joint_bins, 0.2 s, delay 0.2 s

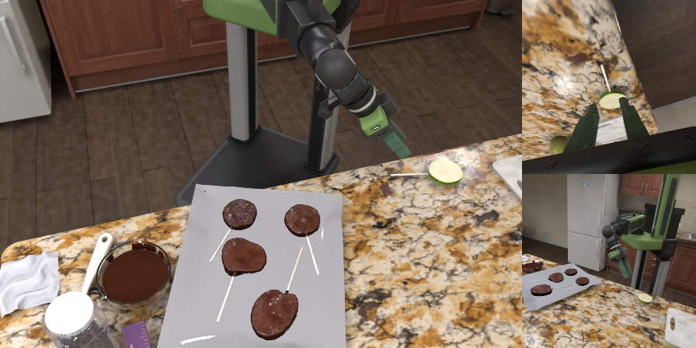R joints -45 76 38 -81 -79, 388 559 103, -32 54 -78, -85 -52 0, 33. Torso joints 712. Camera 1244 687 867, -60 -33 -73, -48 88 0

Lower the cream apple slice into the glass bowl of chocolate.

128 128 128 128 128 76 112
